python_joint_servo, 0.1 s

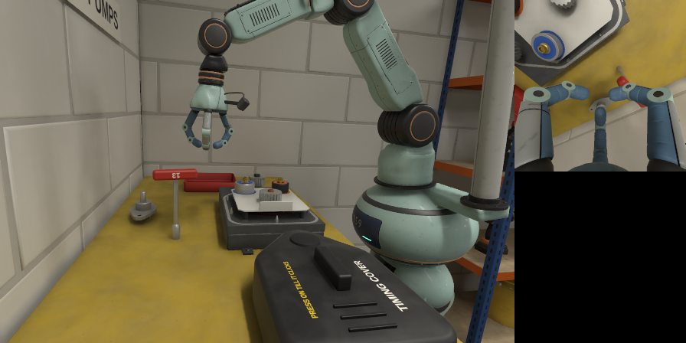R joints -3 25 86 -1 59 -22, 545 27 1064, 5 -1 -100, 90 44 4, 31, tips 0 -26 133, 19 11 133, -19 11 133. Torso joints 296. Base. Camera 555 743 1161, -19 -96 -21, -98 18 5
arm.servo_j([-0.057, 0.437, 1.505, -0.023, 1.035, -0.391])
arm.gripper.move(0.031)
arm.move_thumb(0.000, -0.026, 0.133)
arm.move_index(0.019, 0.011, 0.133)
arm.move_middle(-0.019, 0.011, 0.133)
torso.move(0.296)
base.move(0.000, 0.000, 0.000)

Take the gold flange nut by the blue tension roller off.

arm.servo_j([-0.035, 0.389, 1.584, -0.017, 1.013, -0.118])
arm.gripper.move(0.029)
arm.move_thumb(0.000, -0.024, 0.133)
arm.move_index(0.019, 0.011, 0.132)
